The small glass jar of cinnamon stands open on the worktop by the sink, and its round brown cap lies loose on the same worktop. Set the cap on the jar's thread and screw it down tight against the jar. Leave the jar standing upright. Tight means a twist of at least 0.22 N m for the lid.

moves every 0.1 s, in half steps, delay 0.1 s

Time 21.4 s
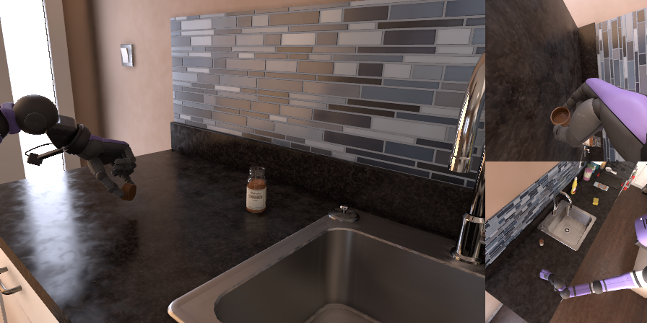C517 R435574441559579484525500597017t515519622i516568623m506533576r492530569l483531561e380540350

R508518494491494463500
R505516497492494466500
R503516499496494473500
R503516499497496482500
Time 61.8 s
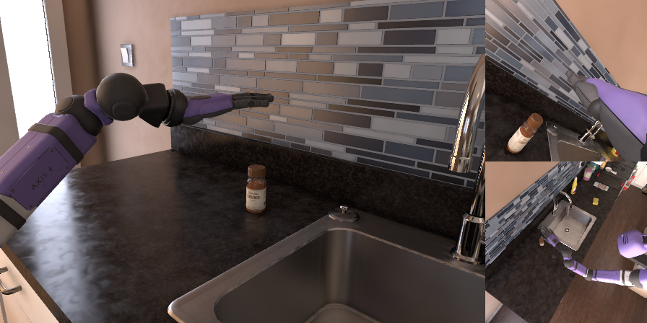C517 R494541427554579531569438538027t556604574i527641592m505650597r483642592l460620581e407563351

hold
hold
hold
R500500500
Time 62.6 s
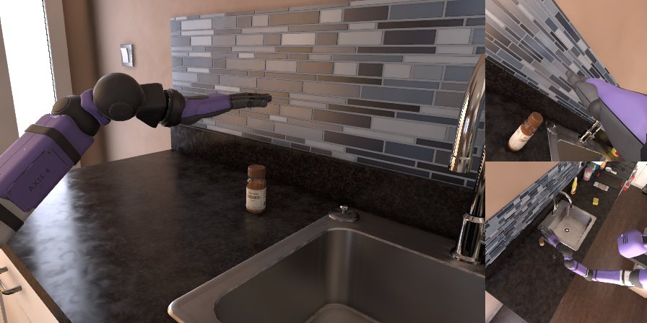C517 R494541426553579531569438539027t556604574i527641592m505650597r483642592l460620581e406564351

hold
hold
hold
hold
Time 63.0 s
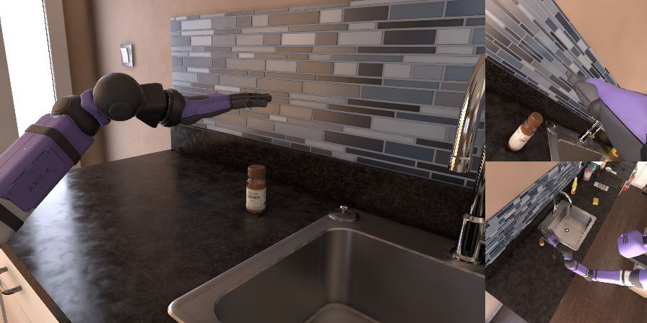C517 R494541426553579531569438539027t556604574i527641592m505650597r483642592l460620581e406563351

done
